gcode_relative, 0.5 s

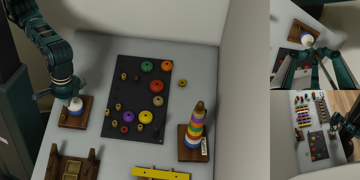R -4 -218 138, 43 18 -89, 82 34 47, 12, tips 0 -12 151, 12 7 153, -15 9 153. Base. Camera -667 -820 1332, 52 28 -81, 49 -87 1

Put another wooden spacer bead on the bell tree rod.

G91 G1 X-0.2 Y0.3 Z-45.8 A0.1 B-0.5 C0.0 S0.0
M100 (thumb) 0.0 -1.7 0.3
M100 (index) -0.8 1.0 0.5
M100 (middle) 1.0 -0.4 -0.7
